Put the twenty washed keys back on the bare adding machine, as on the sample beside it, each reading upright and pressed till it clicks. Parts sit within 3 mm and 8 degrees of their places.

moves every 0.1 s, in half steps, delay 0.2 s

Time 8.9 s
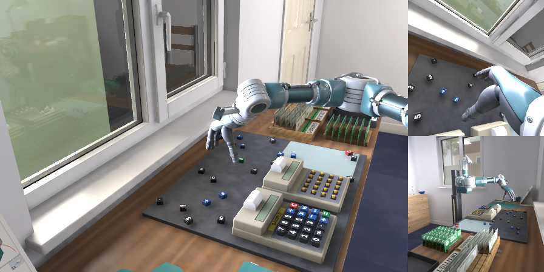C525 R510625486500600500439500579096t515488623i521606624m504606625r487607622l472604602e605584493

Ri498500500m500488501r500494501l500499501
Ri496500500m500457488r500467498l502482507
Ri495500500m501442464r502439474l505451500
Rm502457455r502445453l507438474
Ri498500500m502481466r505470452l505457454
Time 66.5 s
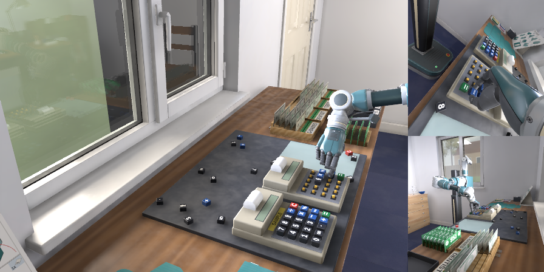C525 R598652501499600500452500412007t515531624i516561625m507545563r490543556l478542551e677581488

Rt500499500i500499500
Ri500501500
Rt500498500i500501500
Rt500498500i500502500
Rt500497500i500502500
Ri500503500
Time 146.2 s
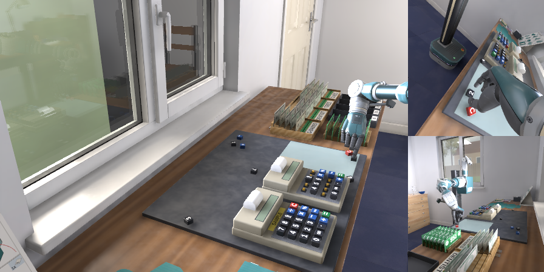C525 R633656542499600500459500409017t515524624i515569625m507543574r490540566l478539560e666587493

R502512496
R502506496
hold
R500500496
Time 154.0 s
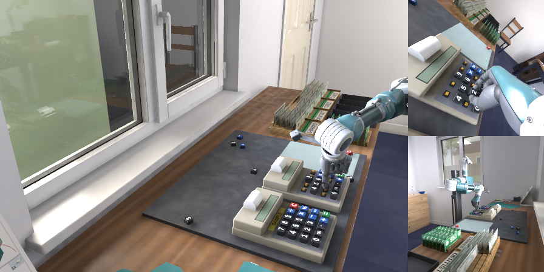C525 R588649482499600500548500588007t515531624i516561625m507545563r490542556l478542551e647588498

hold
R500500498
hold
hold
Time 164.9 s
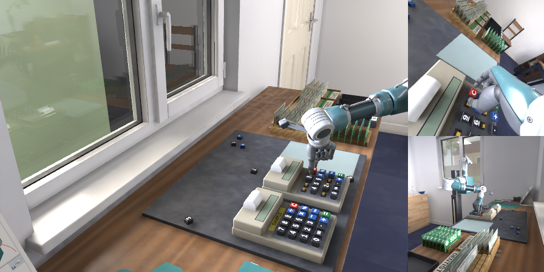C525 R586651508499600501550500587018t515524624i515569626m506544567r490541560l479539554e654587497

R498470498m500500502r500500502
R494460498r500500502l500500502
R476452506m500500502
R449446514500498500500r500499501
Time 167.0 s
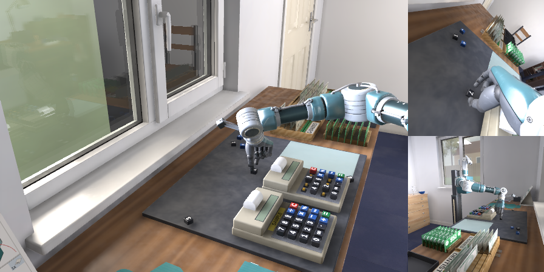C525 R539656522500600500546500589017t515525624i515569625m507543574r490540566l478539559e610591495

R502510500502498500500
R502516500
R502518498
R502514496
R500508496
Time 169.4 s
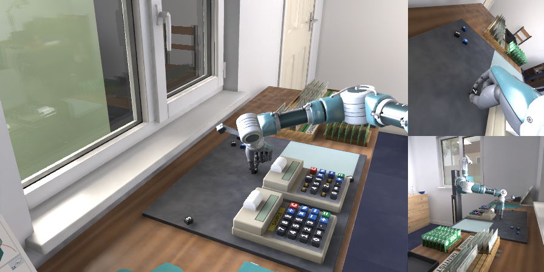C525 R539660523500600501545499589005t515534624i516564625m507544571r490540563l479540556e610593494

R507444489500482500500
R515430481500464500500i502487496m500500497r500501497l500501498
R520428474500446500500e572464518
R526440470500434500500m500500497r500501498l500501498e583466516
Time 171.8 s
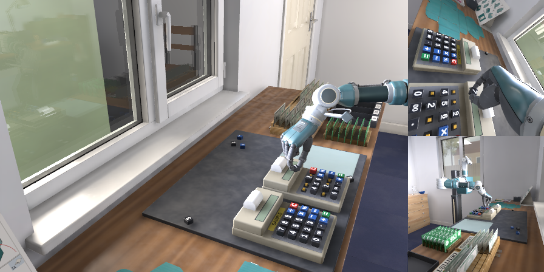C525 R567639489499600500416499445005t515534624i516563625m507545563r490543555l478542551e667584493

R520524474500448500500e477500510
R514526479500460500500e481502510
R509522485500474500500
R505516492502486500500
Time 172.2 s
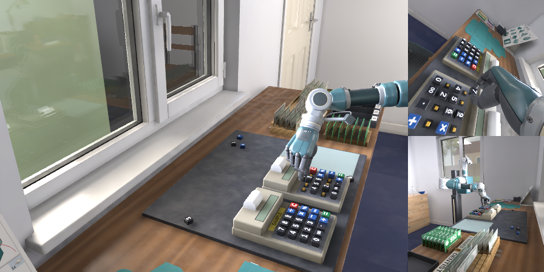C525 R571644483499600499446499416005t515534624i516563625m507545563r490543555l478542551e662584494

R504512496
hold
hold
Rt502513496
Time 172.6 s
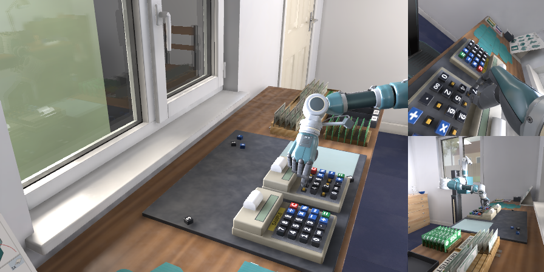C525 R572648482499600500454499411005t515534624i516563625m507545563r490543555l478542551e660585495

hold
hold
hold
hold
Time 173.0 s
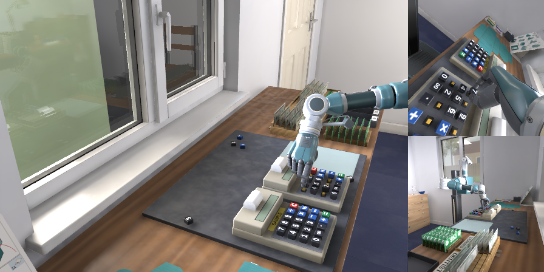C525 R572648482499600500453499412005t515534624i516563625m507545563r490543555l478542551e659585495

R502502500500502500500
R502508502500506500500
R502512502
R502514498
R502510496
R500506498
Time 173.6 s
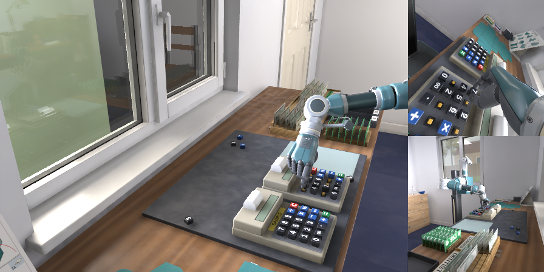C525 R572650483499600499451499413005t516534624i516563625m507545563r490543555l478542551e660585495

hold
R500500498
hold
hold
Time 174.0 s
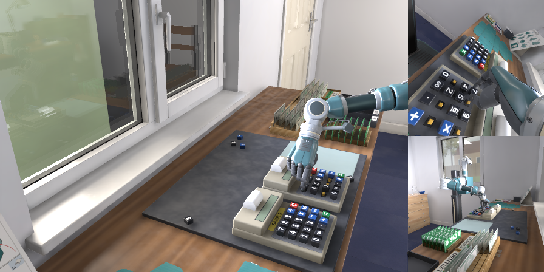C525 R572651483499600499451499413005t516534624i516563625m507545563r490543555l478542551e660585495

hold
Rt501506498i501493498
Rt500501500i500499500
Rt500499500i500501500
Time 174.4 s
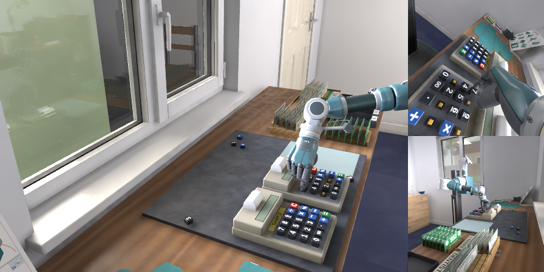C525 R572651483499600499451499413005t516534624i516563625m507545563r490543555l478542551e660585495

Rt500499500i500502500
Rt500498500i500502500
Rt500497500i500502500
Rt500496500i500503500
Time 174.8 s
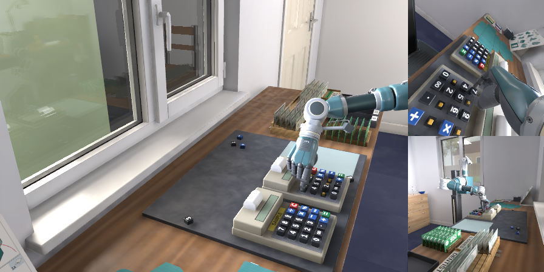C525 R572651483499600499451499413009t515532624i516566625m507545563r490543555l478542551e660585495

Rt500495500m500499505r500498504l500498504
Rt500496500m500500506r500499503l500499503
Rt500497500m500500506r500498507l501498506
R502490498m499500506r500499504l500500503
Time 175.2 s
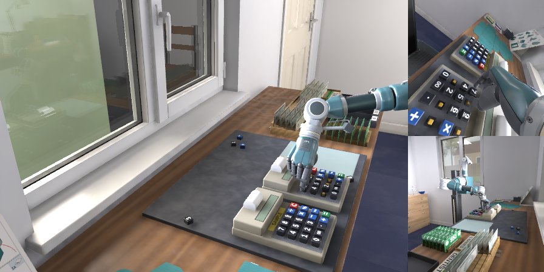C525 R572651483499600500451499413014t515527624i516569625m507544566r490542558l478541553e660585495

R502478498t500498500l500500503
R500464498i499500500r500500502l500500502
R500458496m500500502r500500502
R500460496r500500502
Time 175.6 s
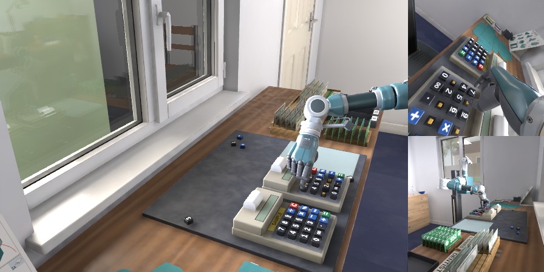C525 R572648483499600500451499413017t515525624i516569625m506544572r490541562l478540557e660585495

R502470498r500500502l501500501
R502482498
hold
R500496496l500499501
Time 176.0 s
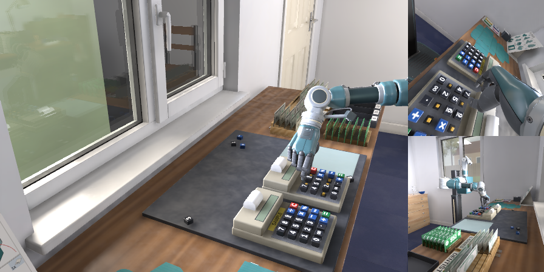C525 R572641483499600500451499413017t515524624i515570625m506543574r490541565l479540559e661584495

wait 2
Rt504502501i500504500m500500501
Rt528515498i499524499m500500514r500499507l500500501
Rt547535485i501548491m498529546r498507532l500500514
Rt546552468i510562476m496582544r494547553l493523540
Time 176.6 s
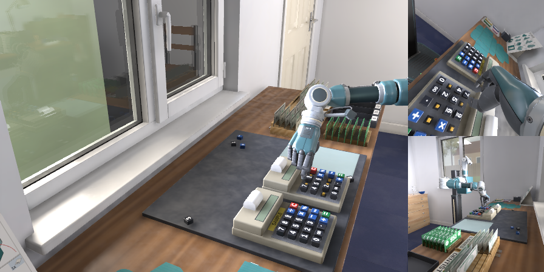C525 R572641482499600500451499413017t518525625i515572625m506543575r490541566l478539560e661584495

Rt520559457i510543478m499601514r490591533l483565536
Rt495547464i508522484m501576485r490593499l480579510
Rt487528478i504509492r499558478l487555490
Rt492510493i501501500m500507495l498516492
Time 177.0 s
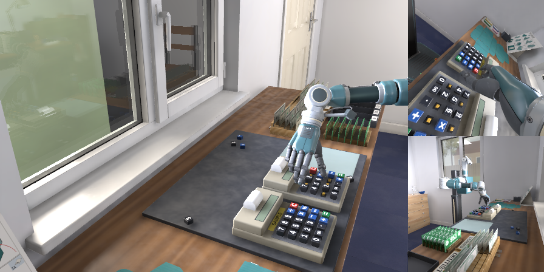C525 R572641482499600500451499413034t570585588i523636605m503632619r481607620l467581605e661584495

Rt497494505i495479517m499478513r503496503l500502499
Rt493478513i491445528m499430515r504451520l502483509
Rt482464512i492426522m501404481r507410500l510443505
Rt470456501i498433507m503425454r507413461l516427478
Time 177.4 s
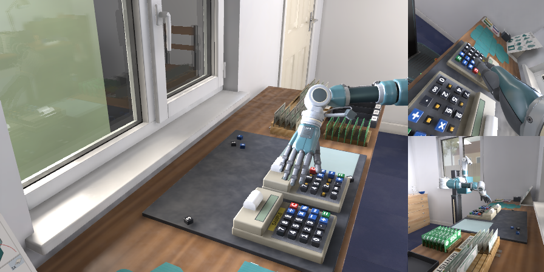C525 R572641482499600500451499413023t559601577i524635606m504643612r482641601l460615593e661584495

Rt473463495i501461498m502467455r504450451l514446461
Rt483479494i501486497l509481466
Rt492490496i500497499m500499493
Rt496498497i500496499r500500494l501500494
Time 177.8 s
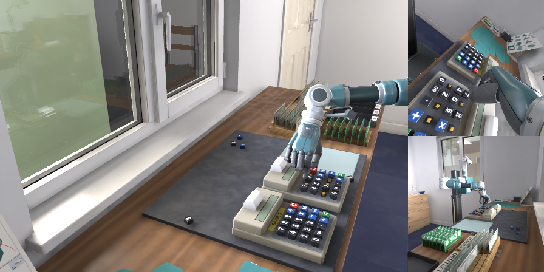C525 R572641482499600500451499413000t531555585i517555627m506544581r489541579l475540577e661584495

R500502500494500502500t498499498i500497499m500500499l500500496
R502508502486500503500t499499498i500498499
R502516506476500506500t499499499
R503522510467500509500t499499499
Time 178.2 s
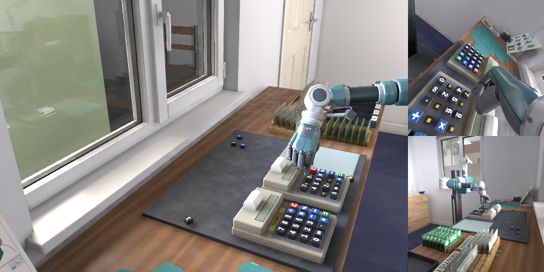C525 R572641483498600497451496413000t523545581i517549625m506544574r490540567l478538561e661584495

R503524510465500509500i500498500
R503520508471500508500
R502514504480500506500
R502508500488500503500i500501500
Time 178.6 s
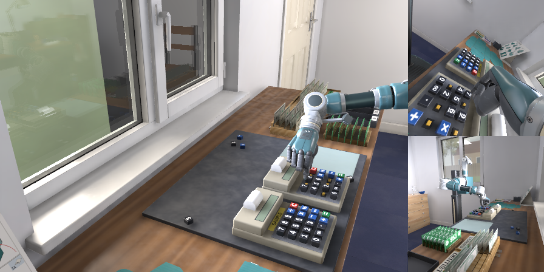C525 R572646484493596475452474416000t522544580i517547624m506544574r490540566l478538560e659586495

R500504498494500500500
hold
hold
hold
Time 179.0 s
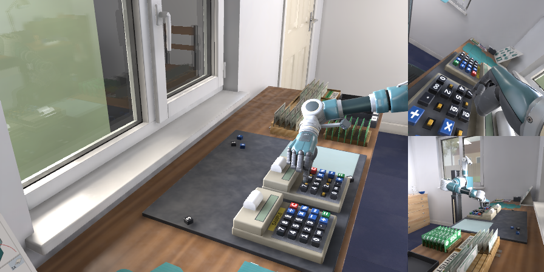C525 R572647484491594467453467418000t522544580i517547624m506544574r490540566l478538560e658587496

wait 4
R502508498
R504518498
R504532498
R502538498
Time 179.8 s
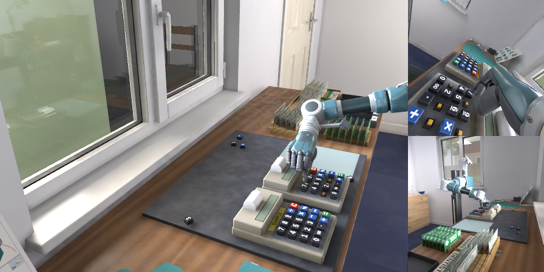C525 R572648484491594467452467418000t522544580i517548624m506544574r490540566l478538560e658588496

R502534498i499504502
R502530498
R502510498i499503501
R504490496i500501500
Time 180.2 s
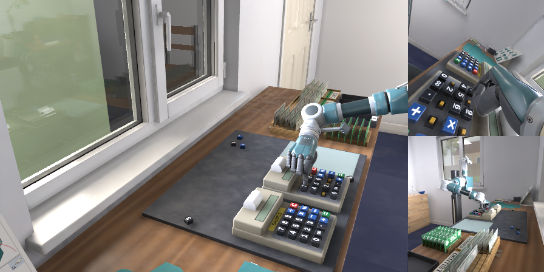C525 R572650484490594467453466419000t522544580i517547624m506544574r490540566l478538560e657588496

R523486482
R542488471i500497499
R538498475i500497499
R517506489
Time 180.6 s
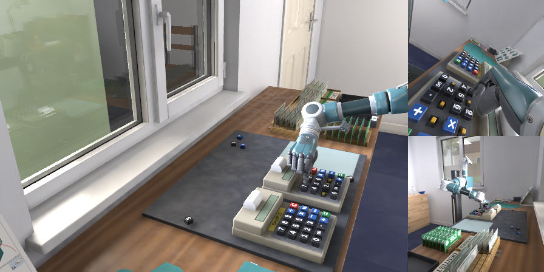C525 R574649484491594467453467419000t522544580i517549624m506544574r490540566l478538560e659588495

R502524498i500499500
R498536498
R502534498
R502530500i499504501
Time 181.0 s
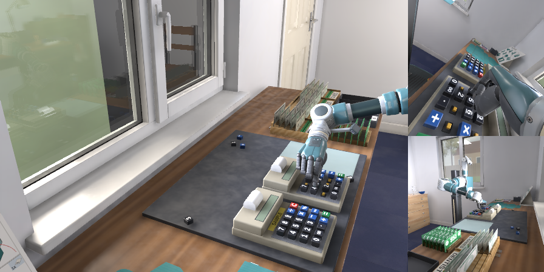C525 R579650481491594467453466419000t522544580i518545623m506544574r490540566l478538560e663587494

R500510500
R504488496
R523482482i500502501
R548482468
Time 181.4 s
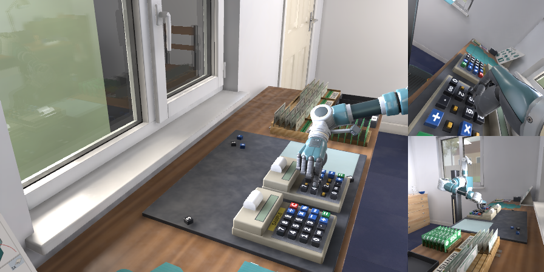C525 R579650481491594467453466419000t521544580i517546624m506544574r490540566l478538560e664587494

R563492463
R559500465
R536508477
R515514491
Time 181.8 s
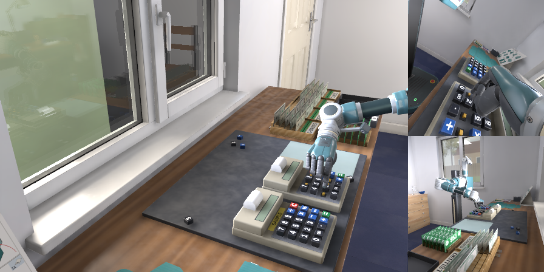C525 R587648477491594467452467418000t521544580i518548625m506544574r490540566l478538560e672585490

R502526498
R500536498
R500534498
R500530500i499501500
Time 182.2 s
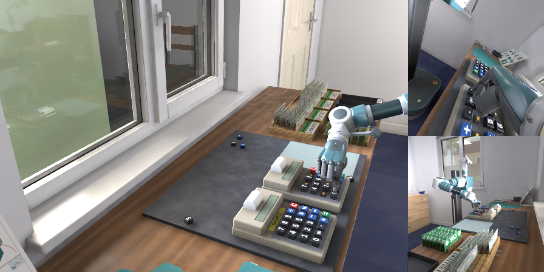C525 R592650474491594467452466419000t521544580i518548624m506544574r490540566l478538560e676583488

R500510498
R502490502
R512486521
R521488540i500498500
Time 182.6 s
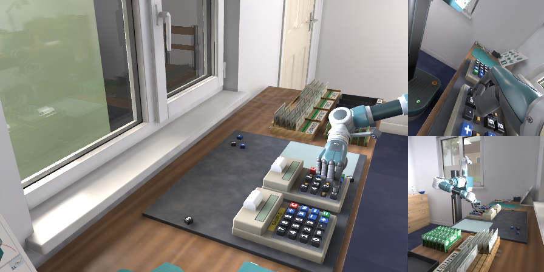C525 R592650474491594467453466419000t521544580i517549625m506544574r490540566l478538560e676583488

R519498533
R509508513i500499500
R502524500
R500536498
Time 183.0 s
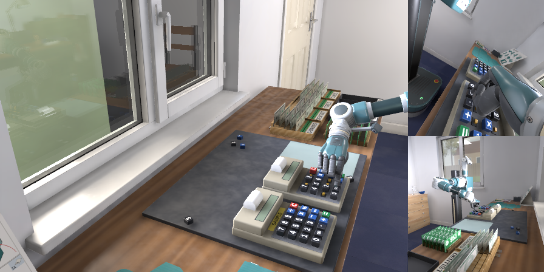C525 R595649480491594467452467419000t521544580i517546624m506544574r490540566l478538560e677583488

R500534498i500502501
R500530498
R500510498i500503501
R496490498i499503501
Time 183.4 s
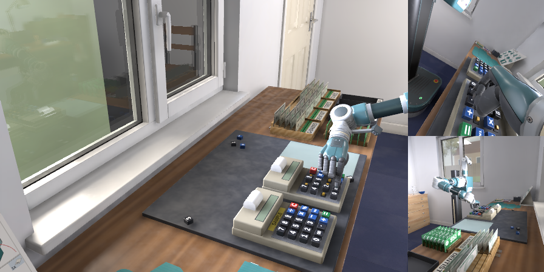C525 R595650480490594467453466419000t521544580i517546624m506544574r490540566l478538560e676583488

R475484508
R455488518
R463500515i500499500
R484508505
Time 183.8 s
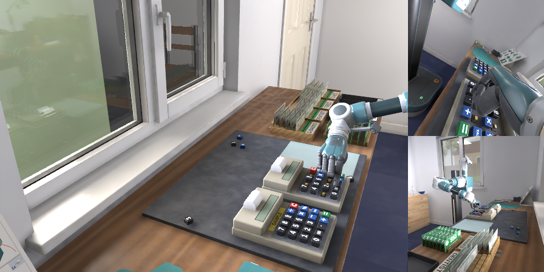C525 R593649482491594467452467419000t521544580i517549625m506544574r490540566l478538560e675584489

R500522498
R504536498
R504534498
R504530498
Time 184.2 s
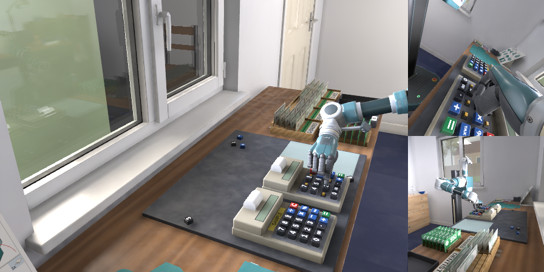C525 R588650484491594467453466419000t521544580i517548624m506544574r490540566l478538560e670585491

R502510498
R502490498
R502486496
hold
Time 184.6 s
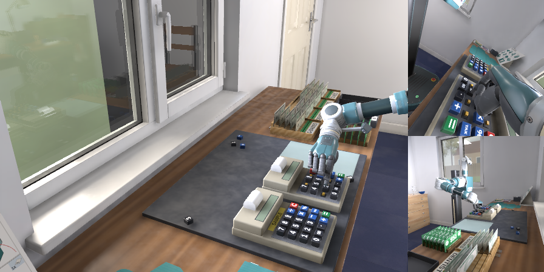C525 R589650484490594467453466419000t521544580i517549625m506544574r490540566l478538560e670585491

R502494494
hold
hold
hold
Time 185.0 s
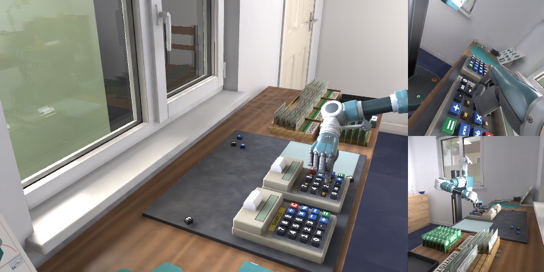C525 R589649484491594467452467418000t521544580i517548625m506544574r490540566l478538560e671585491

R475498512
R454498522
R459504519
R484510505
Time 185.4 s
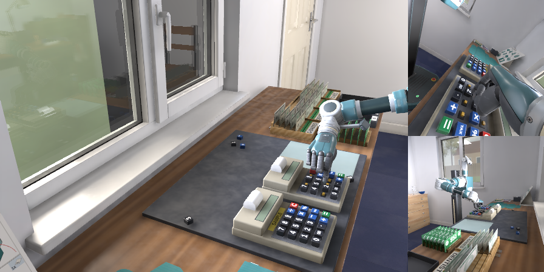C525 R586648486491594467452467419000t521544580i517548625m506544574r490540566l478538560e670585491

R502524498
R504534496
R504534498
R504528498
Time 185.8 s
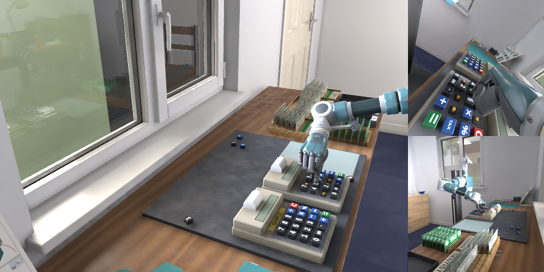C525 R582650487490594467453466419000t521544580i517548625m506544574r490540566l478538560e664587493

R504508498
R500488502
R489484533i500498499
R481486562
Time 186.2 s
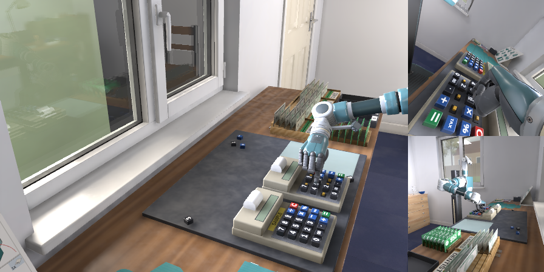C525 R582650488491594467452466419000t521544580i517550625m506544574r490540566l478538560e664587494

R484500551
R494510521i500499500
R502524500i500498500
R504534496i500499500
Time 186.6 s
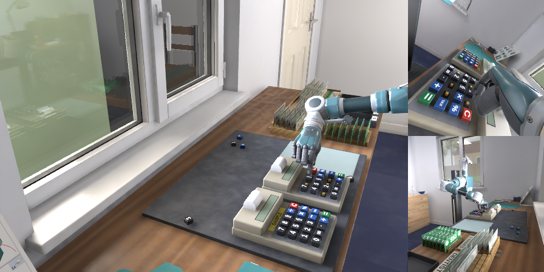C525 R579649497491594467452467419000t521544580i517548624m506544574r490540566l478538560e659589495

R504534498i500501500
R504530498
R502508496i500502501
R506488494
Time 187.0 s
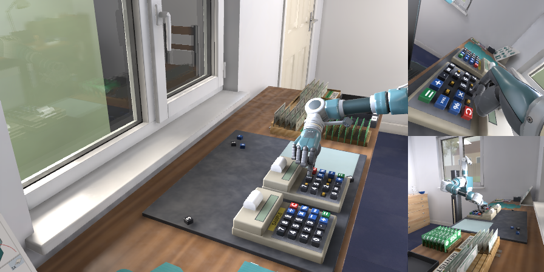C525 R579650497490594466453466419000t521544580i517547624m506544574r490540566l478538560e658590495

R527484482i499503501
R546486470i500501500
R538496475
R515506489
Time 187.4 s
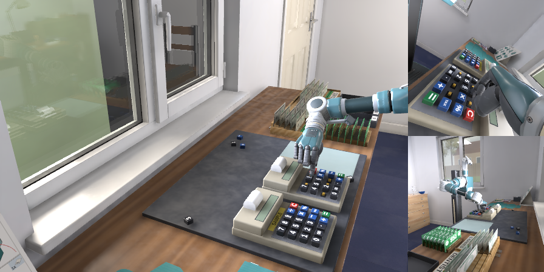C525 R582649496491594467452467419000t521544580i517549625m506544574r490540566l478538560e660589495

R500526498
R500538498i499502501
R502532498i500501500
R502528498i499502501
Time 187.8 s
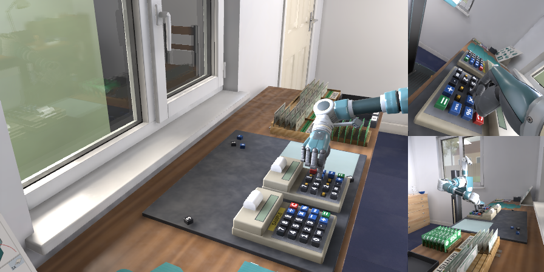C525 R585650494490594467453466419000t521544580i518545624m506544574r490540566l478538560e664588493

R500508498i499503501
R506488496
R523482482
R546482468
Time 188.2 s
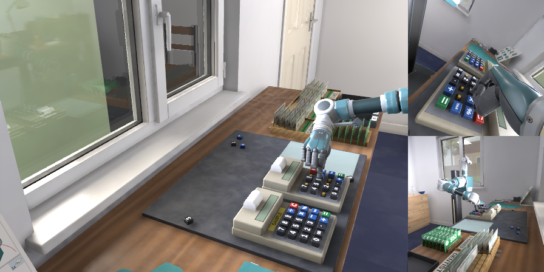C525 R586650494491594467452467419000t521544580i517548624m506544574r490540566l478538560e664588493

R563492461i500499500
R561500465
R538508479
R513512491
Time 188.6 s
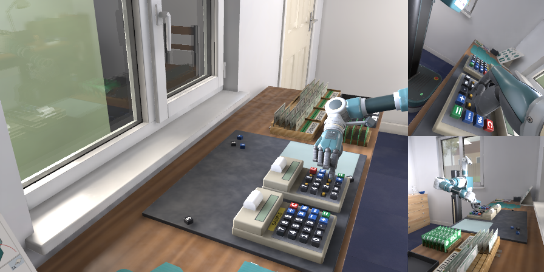C525 R597648488491594467452467418000t521544580i517548625m506544574r490540566l478538560e676583489

R500526498
R498536498
R502534498
R500528500
